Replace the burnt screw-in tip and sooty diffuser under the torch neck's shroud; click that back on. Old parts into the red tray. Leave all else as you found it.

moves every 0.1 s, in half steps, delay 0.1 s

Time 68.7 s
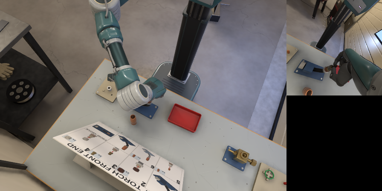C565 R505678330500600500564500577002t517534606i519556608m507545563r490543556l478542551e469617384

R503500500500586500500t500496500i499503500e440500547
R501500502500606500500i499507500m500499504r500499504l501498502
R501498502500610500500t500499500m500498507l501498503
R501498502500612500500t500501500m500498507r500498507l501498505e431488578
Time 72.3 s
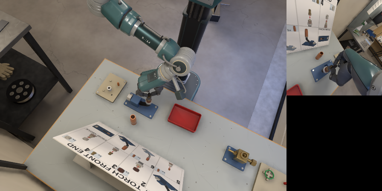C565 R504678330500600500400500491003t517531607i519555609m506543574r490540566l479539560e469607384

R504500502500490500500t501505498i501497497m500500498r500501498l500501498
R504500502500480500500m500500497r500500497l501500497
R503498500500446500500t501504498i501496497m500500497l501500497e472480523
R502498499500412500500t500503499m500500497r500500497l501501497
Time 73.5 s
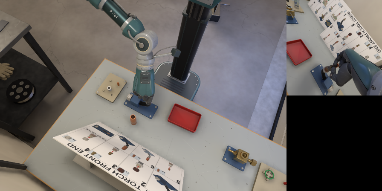C565 R504678329499600500513501401000t518535606i519555608m506544565r490541558l479541552e448595408

R505500504500446497500r500501499l500501499e508466501
R505500504500450497500
R505500504500450500500e489530506
R504500502500448500500r499501499
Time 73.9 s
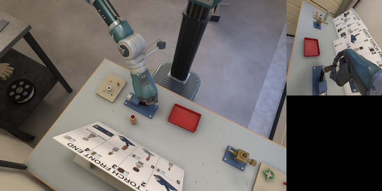C565 R504678329500600500550500414000t517535606i520555609m506545563r490542557l478542551e448592409

R504500502502446499500
R505500504502444499500
R505500504502434499500
R505500504502418499500e515564469
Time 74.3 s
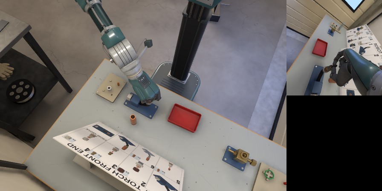C565 R504678329499600500579500439000t517535606i520555609m506545563r490542556l478542551e446606409

R505500504502406499500
R505498504500396500500
R504498505500392500500e560528426
R502500503500390500500
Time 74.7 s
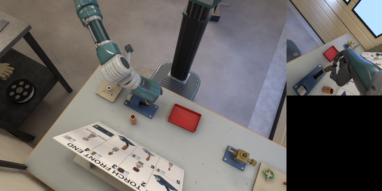C565 R505678329500600500600500504000t517535606i520555609m506545563r490542556l478542551e454615397

R502500503500390500500e578504424
R502500503500390500500
R502498503501408502500
R501498502501448502500
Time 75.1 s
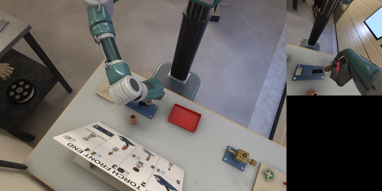C565 R505678330501600500569500573000t517535606i520555609m506545563r490542556l478542551e469616384

R501494502
R501492502e505488496
R501492502
hold
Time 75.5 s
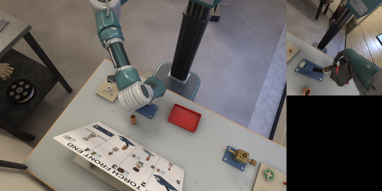C565 R505677330500600500558500582000t517535606i520555609m506545563r490542556l478542551e471614383

R504496502
Rt502505497i500492494r500501500
hold
R506494501
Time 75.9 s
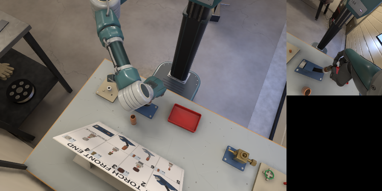C565 R505676330500600500558500582000t518535606i519555609m506545563r490543556l478542551e470614383

R513482498t501503499i501494497
R530482493497512500500t500501500i501496498
R558504487489540498500m500500501r500500501l500499501
R574530482482564496500r500499501e471518521
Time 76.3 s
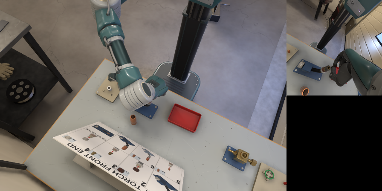C565 R509674329500600499563501578000t519534606i519555608m506545563r490543556l478542551e470614383

R577542483478576494500t500503499i501495497m500500502e459520533
R573544484478582494500t500504498m500500501e457518537
R568544484476584495500i501494496m500500499r500501499e464516532
R564544485476580495500t500505497i501493496l501501499e473506525
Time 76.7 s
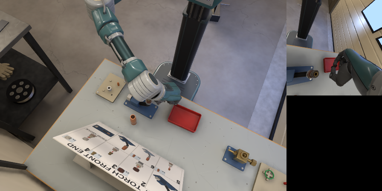C565 R524682324498599484594507533000t519534606i519554608m506545565r490542557l478541552e462617389

R556540488478568494500t500506497e485494514
R550536490481558494500i501492495e502466496
R544534489484554495500
R543534491486546495500r500500499e527470475
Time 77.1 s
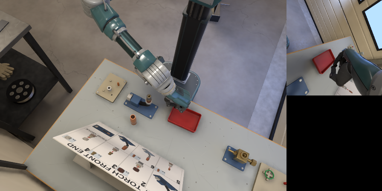C565 R534690321490596473599506485000t518534606i519554608m506544563r490543556l478542551e463611388

R540534493488538497500
R540536493489536498500
R538538491490532497500e507600502
R530544490492520496500e506610508
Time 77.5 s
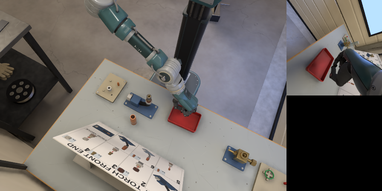C565 R542698319484594469591502459000t518534606i519554608m506544563r490543556l478542551e467618385

R518544494e509580508
R510524497498502501500i502493496m500501499e512532499
R506510501t500503499i501495497e506510498
R503502500498500501500t500501499i501496498m500500501r500500501e502502499
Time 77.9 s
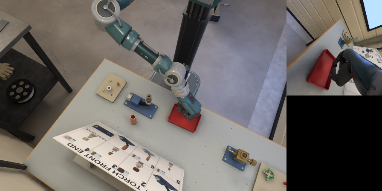C565 R545704317483593469588500453000t518534606i519554608m506545563r490543556l478542551e469628386

Rl500499501
Rm500499502r500499502
R501504502t499502499l500499502
R503520500
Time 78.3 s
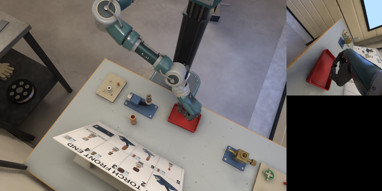C565 R545705317483593468588500453000t518534606i519555608m506544564r490542557l478541552e469629386

R503534500
R503538500
R501532502
R501518502
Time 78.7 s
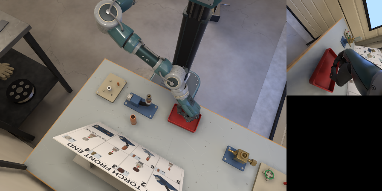C565 R545711317483593468588500453000t518534606i519555608m506544564r490542558l478541553e470634387

hold
R503500500
hold
Rt500501499i500497498m500500501
R501500502500502500500t500501500i500499500m500500501
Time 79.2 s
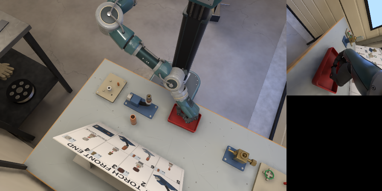C565 R545713317483593468588500453000t518534606i519555608m506544564r490542558l478541553e470634387

R501498502499504498500t500499500i500501500m500500499
R503498500499504498500t500498500i500501500m500500499
R503496500499504498500t500497500i500502499
R503494500t500497500i500503499
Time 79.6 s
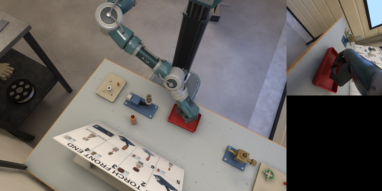C565 R545713317483593468587499451002t518533606i519556609m506544564r490542558l478541553e470636388

R501486502500502500500t500493501i499509499m500500503r500500502l500500502
R501466502500502500500t499490501i498513500m500500506r500498503l501498503
R500442503t499490501i498513500m500499507r500497504l501498503
R489422506t499495499i499508500m500500506r500498504l501499503
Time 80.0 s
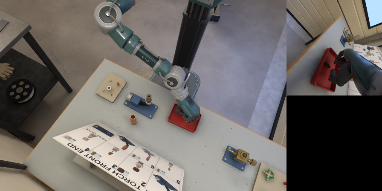C565 R545708317483593468586498450016t517524607i517567608m506544568r490541560l478539555e468632388

R476412508t500499499m500500504r500499503e467430509
R454416515501502502500t500501499m500500503l500500502e460426520
R437424519503504500500r500500502l500500502e451430534
R427436522503504500500e448434544
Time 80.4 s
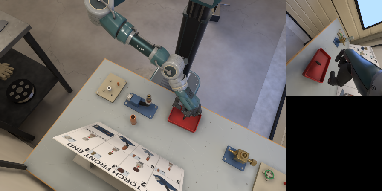C565 R538690319483593469586499449021t517521606i517572608m506543574r490539564l479539558e459618392

R419444522503504500500r500501501e448442551
R413452524r500501501l500500501
R411460524503502500500
R411472524503502500500
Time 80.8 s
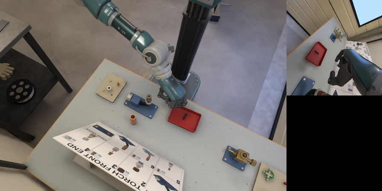C565 R520679324482594470584499447021t517522606i517572608m506543574r490540566l479539559e449608405

R421486521
R444508514501502502500
R469526508e490506517
R490536503
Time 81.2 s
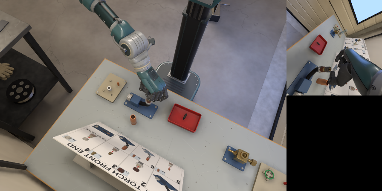C565 R505678328482594471584500445021t517522606i517572608m506543574r490540566l478539560e443607414

R501532502
hold
R504504502
hold
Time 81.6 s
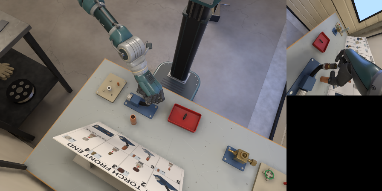C565 R504683328481594471584500445021t517522606i517572608m506543574r490540566l478539560e444609413

hold
R502500499t500504500i500496500
R502500496t500505500i500495500
Ri500495500
Ri501495500
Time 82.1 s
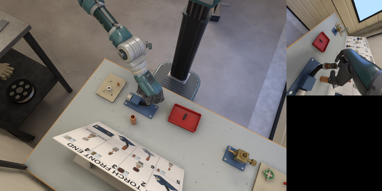C565 R504683328481594471584500445016t517525606i517569608m506543574r490540566l478539560e444609413

Ri501495500
Rt501501500i501495500
Rt501503500i501495500
Rt500504500i500495500
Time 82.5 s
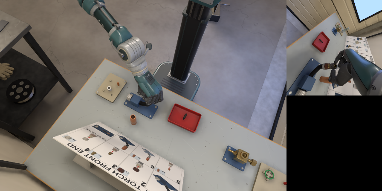C565 R504683328481594471584500445011t517527606i518563608m506543574r490540566l478539560e444609413

Rt500504500i500495500
Rt500499500i500499500
Rt501502499i501497498m500500499r500500499l501500499
Rt500505497i501494496m500500497r500500497l501500497
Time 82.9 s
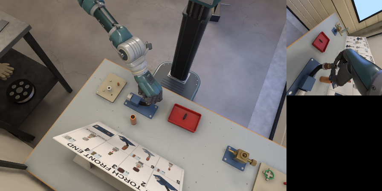C565 R504683328481594471584500445008t517529607i518560609m506543574r490540566l478539560e444609413

Rt500508497i501493496
R504498502t500506497m500500497r500500497l501500497
R504482502t501507497i502491496m500500497r500500497l501500497
R506464501m500500497
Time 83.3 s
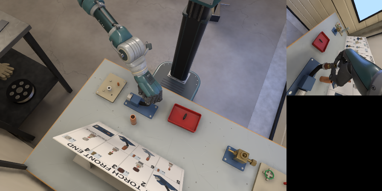C565 R503683328481594471584500445005t518531606i518560608m507543571r490540562l479539556e444608413

R522454496m500500497r500500497l500500498
R543464488500498500500t500506497m500500497r500500497l500500498
R567496476500496500500
R579528466498496501500m500500497r500501498l500501498e541518435
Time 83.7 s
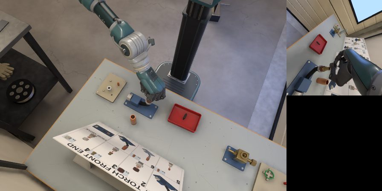C565 R509675326482594471584500446005t518532606i519560608m507544567r491540559l479539553e447606408

R587552466498494501500e549534429
R583558468498494501500
R580562471498494501500m500501498r499501499l500501499
R576566471498494501500
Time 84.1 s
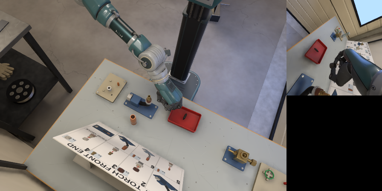C565 R526686318482594470586500449005t518532606i519560608m507544564r491541558l479540552e457614394

R571570472497494500500
R567572476497496500500m500501499r500501499l500501499
R548566484e544550475
R528554491e531536485
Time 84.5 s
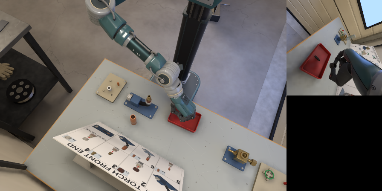C565 R540701312483593469588500453006t518532606i519560608m507545563r490542556l478541551e468626386

R510532497
R503512500
hold
hold
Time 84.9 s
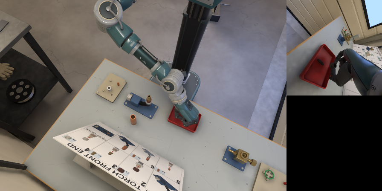C565 R542706312483593468588500453006t518532606i519560608m507545562r490542556l478542551e470628385

R501518502
R503534500
R504542502
R503534500
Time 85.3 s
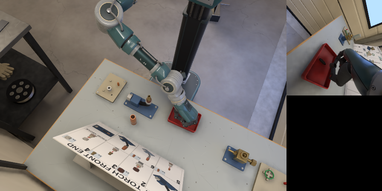C565 R542711312483593468588500453006t518532606i519560608m507545562r490542556l478542551e471632385

R501520502
R501506502
hold
hold
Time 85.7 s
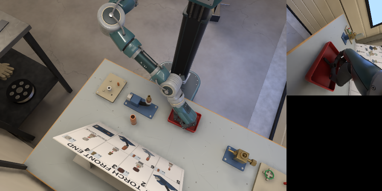C565 R542715312483593468588500453006t518532606i519560608m507545562r490542556l478542551e472634385

Rt500505498i501493497r500501500
R503498500499502498500t500502499i500497499
R503498500499504498500t500499500i500501500r500499500
R501498502t500498500i500501500r500499500
R501496502500504500500t500497500i500502499
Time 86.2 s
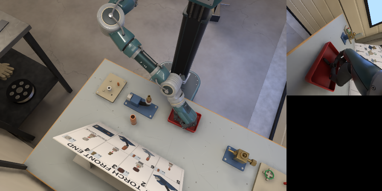C565 R542714312483593468587499451008t518531607i519562609m507545562r490542556l478542551e471635386

R501488502t500497500i500502499
R503468500t499494501i499507499m500499502r500500501l500499501
R503444500t499490500i499511500m500499505r500498503l500499503
R500420503t498493500i498509500m500499506r500499506l500499503
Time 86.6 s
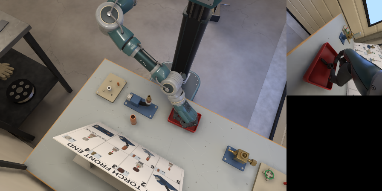C565 R542708311483593468587499450017t517524607i518568608m507544564r490541557l478541552e470632386

R495406506500502500500t499496499m500500506r500499504l501499506
R483398510500504500500m500500506r500500503l500500504e470430510
R473402517500504500500m500500505r500500502l500500502e466424515
R458410524501504502500m500499504r500500502l500500502e457428529
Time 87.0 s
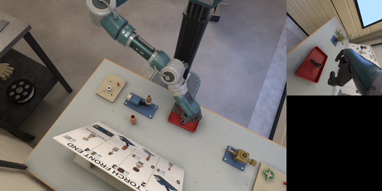C565 R538688313483593468585498448024t517520606i516573608m507544572r490540562l478540557e464618388

R443422530503506500500r500500502
R427434536502506499500r500500502
R417456542503506500500r500500502l500500501
R411472544501506502500r500500502
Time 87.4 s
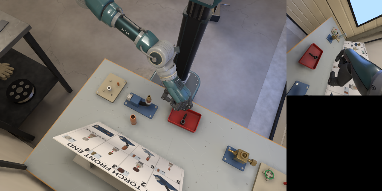C565 R523674321482594470583498444023t517520606i516573608m507543574r490540565l478540558e452608400

R411488544501506502500e447480579
R409502545503506500500l501499501
R409510545503508500500
R409520545503508500500
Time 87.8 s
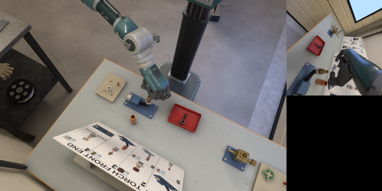C565 R504674330480594471580499440023t517520606i516573608m507543574r490540566l479539560e442606417

R412528545503506500500e468508578
R413534544500506500500e474508576
R415538543500506500500
R417544542503506500500
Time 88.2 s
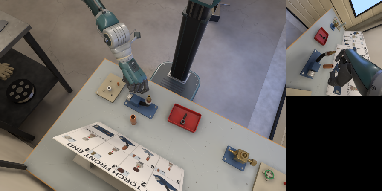C565 R485680340479594473578499437023t517520606i516573608m507543574r490540566l479539560e436609433

R417548539503506500500
R421554538501506502500
R426560538500504500500
R432566536500504500500e497522537
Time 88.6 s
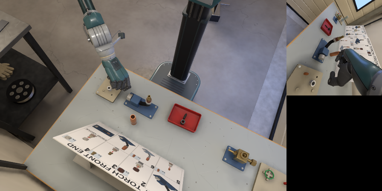C565 R467692348478594475575500434023t517520606i516573608m507543574r490540566l479539560e434613445

R440572530
R460568520
R478556511
R494532505
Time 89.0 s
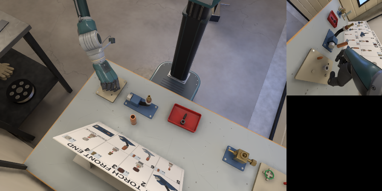C565 R458706353478594475574500433023t517520606i516573608m507543574r490540566l479539560e435619448

hold
hold
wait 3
R506498501
hold
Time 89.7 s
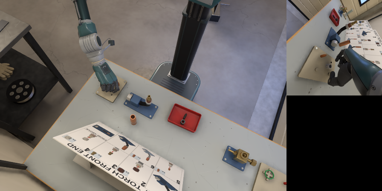C565 R457707353478594475574500433023t517520606i516573608m507543574r490540566l479539560e435620448

hold
R504498499
hold
R503500500t500503500i500497500
R503510500t501505500i501495500
R503522500i501495500
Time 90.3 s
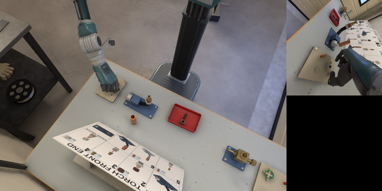C565 R457707353478594475574500433021t517521606i517572608m507543574r490540566l479539560e435620448

R504528502i501495500
R504526502t500502500i500495500
R503516500t500502500i501495500
Rt500502500i501495500
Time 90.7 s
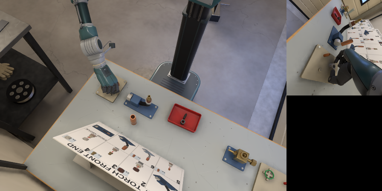C565 R457713353478594475574500433014t517526606i517565608m507543574r490540566l479539560e435623447

Rt500503500i500495500
Rt500504500i500495500
Rt500504500i500495500
Rt500500499i500499499
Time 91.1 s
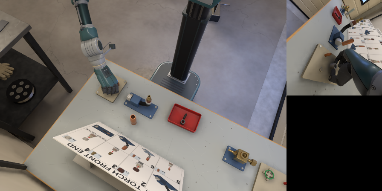C565 R457713353478594475574500433008t517529607i518560608m507543574r490540566l479539560e435623447

Rt501502498i501497497m500500499r500500499l500500499
Rt501505497i502494496m500500497r500500497l500500497
Rt501507497i502493496
R504498502t500506498i501493497m500500497r500500497l501500497
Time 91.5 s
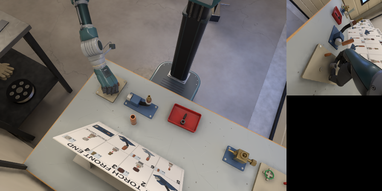C565 R457713353478594475574500433006t518531606i519560607m507543572r490540564l479539558e435623447

Rt500506498i501491497m500500497r500500497l501501497
R504496502i501491496m500500497
R504482499m500500497r500500497l500500498
R509464498m500500497r500500497l500500498e498482504
